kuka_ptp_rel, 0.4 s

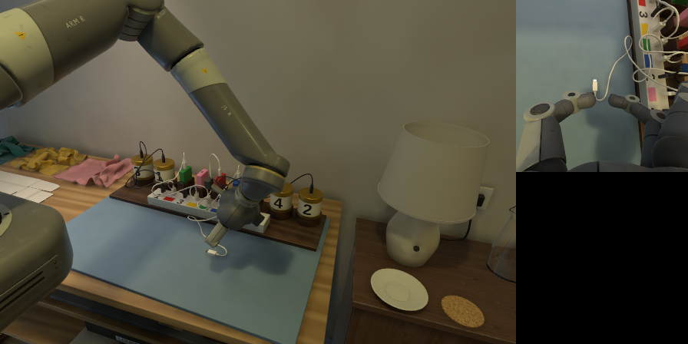R joints -6 65 -41 109 -66 -82 111, 543 -101 103, 21 50 -84, 98 -10 19, 19, tips 0 -22 158, 30 125 157, 0 20 160, -30 121 160. Torso joints 976. Base. Camera -74 -423 627, 84 30 -45, 36 -93 4

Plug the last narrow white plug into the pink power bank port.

PTP_REL {A1 1.45, A2 4.20, A3 2.31, A4 -2.36, A5 1.98, A6 1.22, A7 -1.07}
GRIP(19.1)
